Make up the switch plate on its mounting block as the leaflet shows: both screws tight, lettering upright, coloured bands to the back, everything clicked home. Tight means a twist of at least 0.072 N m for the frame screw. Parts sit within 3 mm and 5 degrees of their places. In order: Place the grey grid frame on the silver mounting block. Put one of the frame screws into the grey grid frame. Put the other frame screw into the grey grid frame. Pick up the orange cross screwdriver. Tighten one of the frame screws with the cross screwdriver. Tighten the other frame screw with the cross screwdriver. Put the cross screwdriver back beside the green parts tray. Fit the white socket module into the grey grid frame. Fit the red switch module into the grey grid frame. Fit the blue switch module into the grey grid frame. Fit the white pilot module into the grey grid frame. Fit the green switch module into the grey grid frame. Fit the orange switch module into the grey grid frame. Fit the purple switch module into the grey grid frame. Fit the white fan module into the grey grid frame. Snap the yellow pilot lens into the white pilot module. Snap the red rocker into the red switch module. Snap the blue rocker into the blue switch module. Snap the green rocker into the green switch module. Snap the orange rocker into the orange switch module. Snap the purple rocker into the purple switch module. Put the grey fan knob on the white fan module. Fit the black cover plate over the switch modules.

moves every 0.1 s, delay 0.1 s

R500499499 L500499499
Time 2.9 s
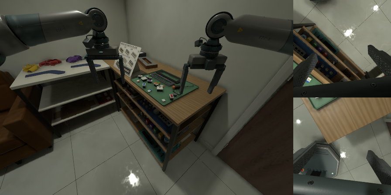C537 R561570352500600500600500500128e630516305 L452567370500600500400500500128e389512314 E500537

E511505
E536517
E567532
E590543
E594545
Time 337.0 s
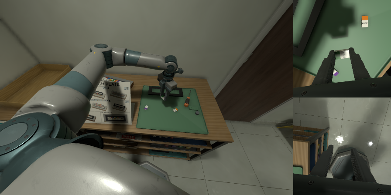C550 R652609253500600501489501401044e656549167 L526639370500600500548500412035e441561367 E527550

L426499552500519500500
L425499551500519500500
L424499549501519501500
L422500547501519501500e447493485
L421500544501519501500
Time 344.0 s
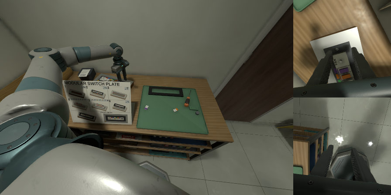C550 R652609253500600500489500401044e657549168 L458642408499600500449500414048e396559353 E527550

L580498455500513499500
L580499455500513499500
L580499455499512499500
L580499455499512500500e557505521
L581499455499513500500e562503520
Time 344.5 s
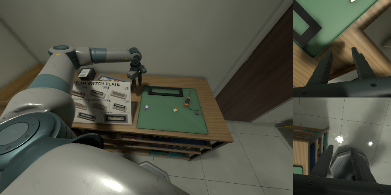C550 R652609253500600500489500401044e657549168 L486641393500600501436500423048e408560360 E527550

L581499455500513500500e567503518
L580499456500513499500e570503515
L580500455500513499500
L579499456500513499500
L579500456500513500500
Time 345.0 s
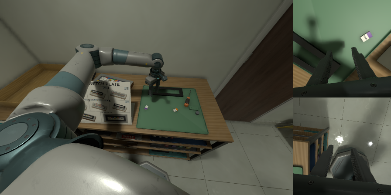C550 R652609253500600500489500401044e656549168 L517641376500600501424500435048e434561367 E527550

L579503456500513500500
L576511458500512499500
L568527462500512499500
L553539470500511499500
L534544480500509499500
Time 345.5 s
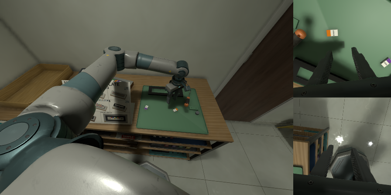C550 R651609253500600500489500401044e656549168 L550646359499600500413500450048e468567365 E527550

L517538489
L506525496500503499500
L501512498
hold
hold
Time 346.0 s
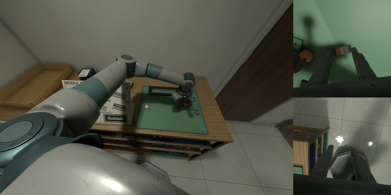C550 R651609253500600501489500401044e656549168 L556658355500600500410500456048e473573363 E527550

hold
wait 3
L497499500
hold
hold
hold
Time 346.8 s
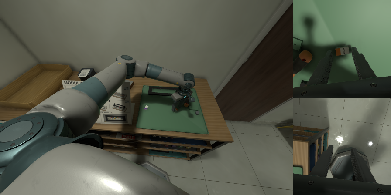C550 R651609253500600501489500401044e656549168 L556658355500600500410500456048e473574363 E527550

hold
Le503492501
Le507481502
Le510469503
Le512461503
Le517459501
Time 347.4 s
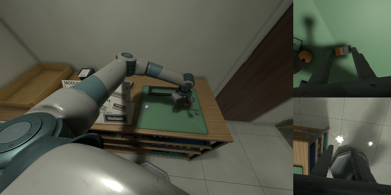C550 R651609253500600501489500401044e656549168 L556658355500600500410500456048e474569364 E527550

Le519457499
Re501497502 Le520457497
Re501499502 Le521458495
Le522459493
Le521464492
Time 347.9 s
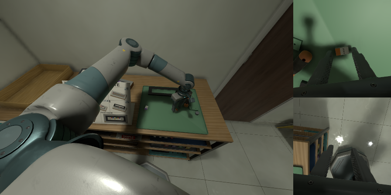C550 R651609253500600500489500401044e656549168 L556659355500600500410500456048e482550363 E527550

hold
hold
hold
hold
hold
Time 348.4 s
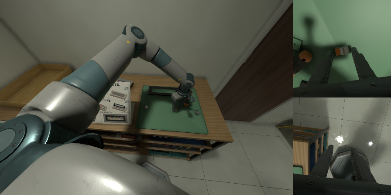C550 R651609253500600501489500401044e656549168 L556658355500600500410500456048e485543362 E527550

hold
L499504500
L499510499500499500500
L498515499
L498516499
L498513500
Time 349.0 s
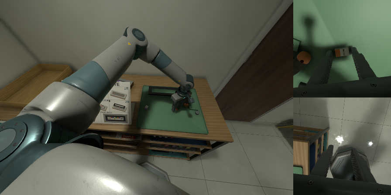C550 R651609253500600501489500401044e656549168 L556662355500600500411500455048e486546362 E527550

L499509500
hold
hold
hold
L499499499500500500460
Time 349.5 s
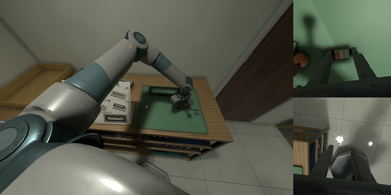C550 R651609253500600501489500401044e656549168 L556664355500600500411500455048e486548362 E527550

L499499499500500500460
L499499499500500500464
hold
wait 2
L498488500
L498475500
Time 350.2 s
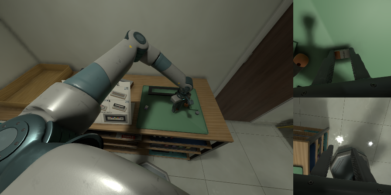C550 R651609253500600501489500401044e656549168 L556664355500600500411500455035e486548362 E527550

L494454503500497499500
L487439506500494500500e479458503
L470436515500491500500e462455506
L453443524500489500500e450457507
L437462533500487500500
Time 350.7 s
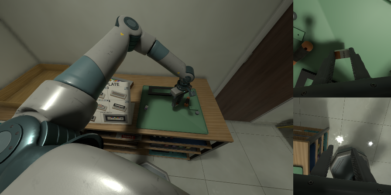C550 R651609253499600501489501401044e656549168 L549644359500600501414501448035e475533364 E527550

L427478538499487500500
L422491541499487500500e420505510
L420496542500487501500e419512507
L419499542500487501500e422512502
L419499541500487501500e422513497
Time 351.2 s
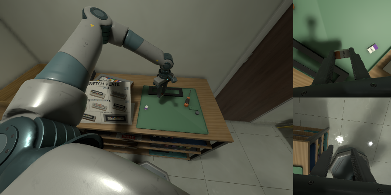C550 R651609253500600501489500401044e656549167 L521639375500600500425500434035e445531366 E527550

L419500541500488501500e423517493
L419499542500487500500e429516490
L418500543501487500500
L418500543501487500500
L419499542501487501500
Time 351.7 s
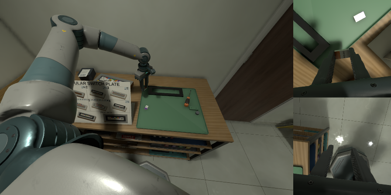C550 R652609253500600501489501401044e656549167 L493638389501600500436500423035e422535364 E527550

L419499542500488501500e449515482
L420499542500487501500e454517482
L419500542500487501500e459515482
L419500543501487500500e466511484
L419500542501487501500
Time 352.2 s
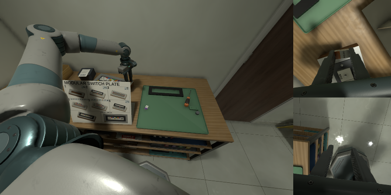C550 R652608253500600501489501401044e657549167 L463638406500600500450500413035e402541356 E527550

L421501541501488500500
L426502539500488501500
L439507532500491501500
L456511522500493501500
L474514512
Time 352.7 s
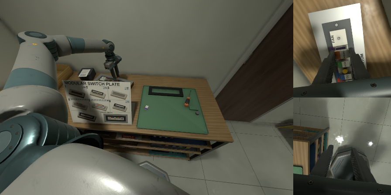C550 R652609253500600501489501401044e657549168 L435640421500600499464499407035e393545352 E527550

L488514505
L495513501
L499512500501500500500
L499509500
L500505499
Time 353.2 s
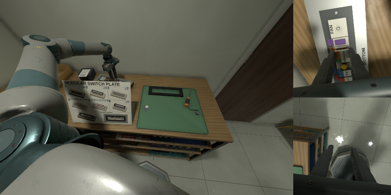C550 R652609253500600500489500401044e657549168 L430646423499600500466500406035e393548352 E527550

hold
L500500499
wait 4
L500499499
L501499498
hold
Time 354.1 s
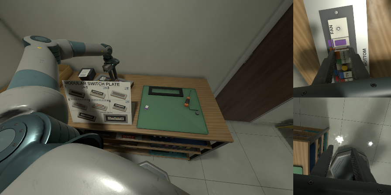C550 R652609253500600500489500401044e657549168 L430647423500600500466500406035e394549352 E527550

hold
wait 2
L500502500
L500505500500500499500
L500508500
L499509500
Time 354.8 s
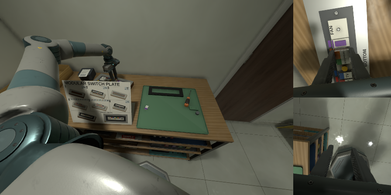C550 R652609253500600501489500401044e657549168 L430647423500600500466500406035e394549353 E527550

L499510499
L500512499
L500513499
L500513499
hold
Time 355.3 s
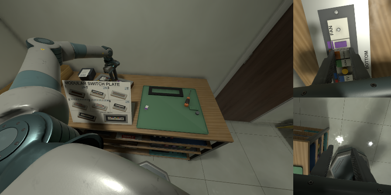C550 R652609253500600501489501401044e657549168 L430651424500600500466501406035e395551353 E527550

hold
Re501501502 L500505499e503499502
L500498499
L500497499
hold
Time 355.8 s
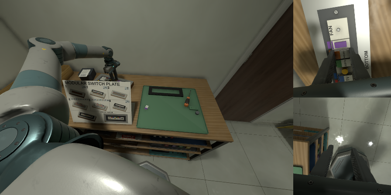C550 R652609253500600501489501401044e657549169 L430651424500600500466500406035e395550354 E527550

hold
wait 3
L500499499500500500500
hold
hold
hold
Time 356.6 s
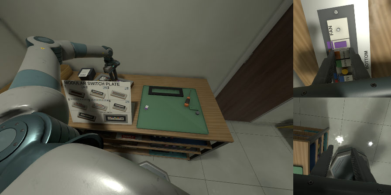C550 R652608253500600501489500401044e657549168 L430651423500600500466500406035e395550353 E527550

L500499499500500500510
L500499499500500500509
hold
hold
L499498499
L499489499
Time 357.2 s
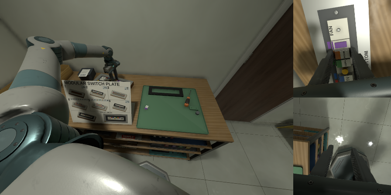C550 R652608253500600500489500401044e657549168 L430650423500600500466500406044e395550353 E527550

L501477499
L518471492
L541473483
L563481475
L577489470500500500504e525488513
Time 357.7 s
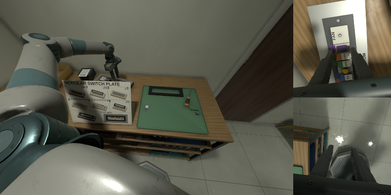C550 R652608253500600500489500401044e657549168 L437643421500600500466500406044e394546353 E527550

L583495468e534488517
L585498467
L585498466
L585499466500501499500
L585500465
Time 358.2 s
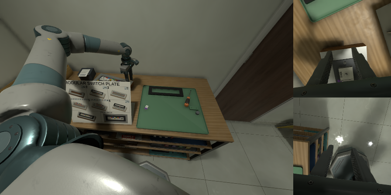C550 R652608253500600500489500401044e657549168 L469641409499600500466500406048e406542358 E527550

L584501462e556495518
L577503454
L567505443
L545510431
L523514421
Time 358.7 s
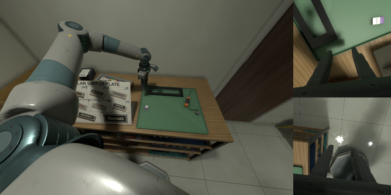C550 R652609253500600500489500401044e656549167 L499642393500600501465501406048e424540365 E527550

L502521418e499504500
L491528420
L488533438
L491535460
L495527480
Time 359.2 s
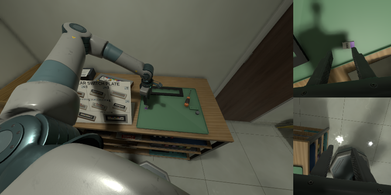C550 R652608253500600501489501401044e656549168 L501651365500600501465501406048e427542366 E527550

L497517492
L498507496499501500500
hold
hold
hold
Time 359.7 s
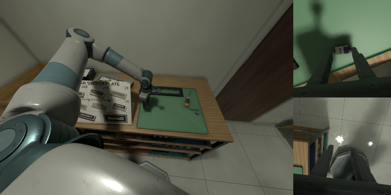C550 R652608253500600501489500401044e656549168 L500657361500600500465500406048e427546366 E527550

hold
hold
L499499500
hold
L498499501
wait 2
L499500500
hold
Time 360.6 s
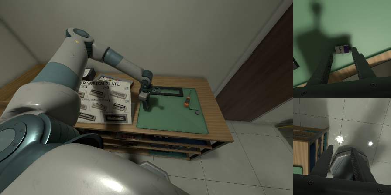C550 R652608253500600501489500401044e656549168 L500657361500600500465500406048e427546366 E527550

hold
L499505499
L499510499500501500500
L499515499
L499516500
L499513500500501500500
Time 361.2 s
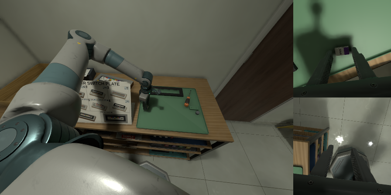C550 R652608253500600501489500401044e656549168 L500661361500600500464500407048e427548366 E527550

L499509499
hold
hold
hold
L499500500500500500460
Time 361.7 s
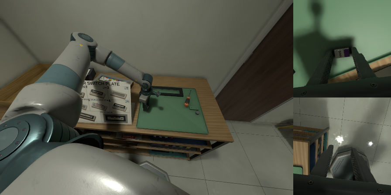C550 R652608253500600501489500401044e656549168 L500664361500600500463500407048e428551366 E527550

L499500500500500500460
L499499500500500500464
hold
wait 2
L499488499e500490500
L500475502
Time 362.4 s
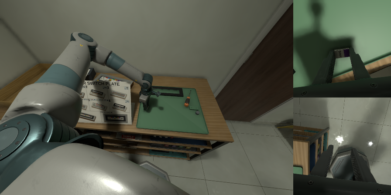C550 R652608253500600501489500401044e656549168 L500664361500600500463500407035e428551366 E527550

L502458513
L505448526500498500500
L508449545500487500500
L510458558500473500500e505479499
L507469565500457500500e508486500
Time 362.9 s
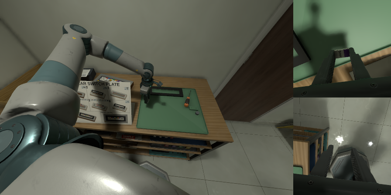C550 R652609253500600501489501401044e656549168 L502647373500600500473500404035e427541366 E527550

L499477565501446500500e509493501
L486482561501439500500e498495499
L472486555501436500500e488497497
L458490547501434500500e479498495
L448493540501434500500e472498493
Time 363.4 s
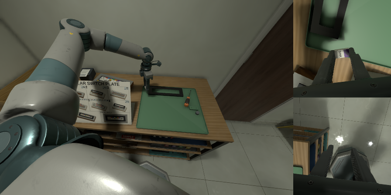C550 R652608253500600501489500401044e656549167 L499640394500600499541500409035e427538365 E527550

L441495532501434500500
L438497528501434500500
L437498524501434500500e461508488
L436499523500434501500e462512487
L436499522500434501500e465511487
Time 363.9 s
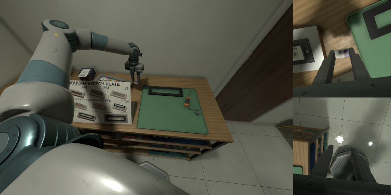C550 R652609253500600501489501401044e656549167 L477639406500600500597500474035e414538361 E527550

L436499523500434501500e469508487
L436499523500434500500e473504488
L436499522500434500500e475504488
L437500522500435500500e479502489
L440502521500438501500e482509491
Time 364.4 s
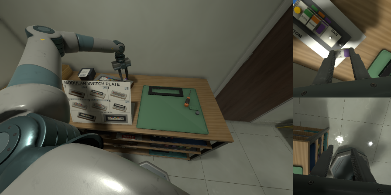C550 R652609253500600501489500401044e657549167 L452639415500600499581500559035e400541356 E527550

L451507517500449501500e487514494
L463511512500462501500
L477514507501478501500
L488514504
L496514501501496500500
